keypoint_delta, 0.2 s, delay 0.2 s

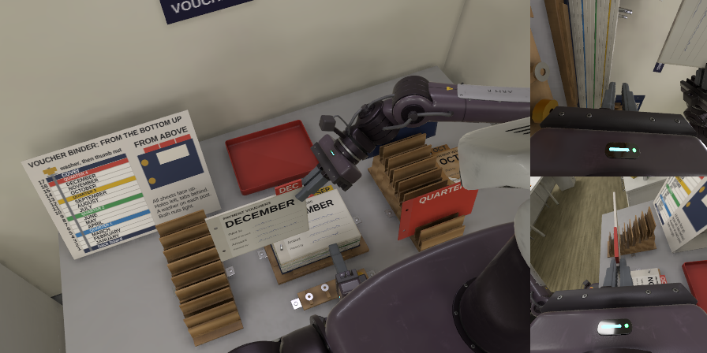R 9 743 475, -74 57 -37, -32 18 93, 4. L 82 938 432, -24 -3 97, -7 -100 -5, 11. Base. Camera 1034, -7 82 57, 100 9 0

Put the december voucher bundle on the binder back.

R562497551509483473513492462 L484489468512405467499427497 B500500500
